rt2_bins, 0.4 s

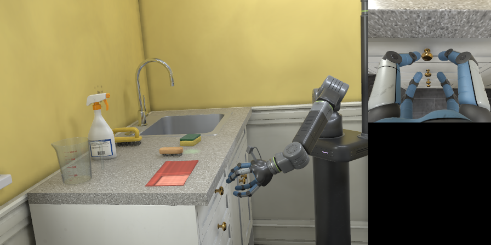R 702 165 820, 64 -64 -42, -71 -29 -64, 56, tips 0 -36 147, 36 0 146, 0 36 146, -36 0 146. Camera 1607 1421 1393, -49 -85 -20, -85 51 -9

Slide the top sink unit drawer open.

0 134 126 123 128 128 128 167 128 131 128 125 128 128 128 125 128 131 128 128
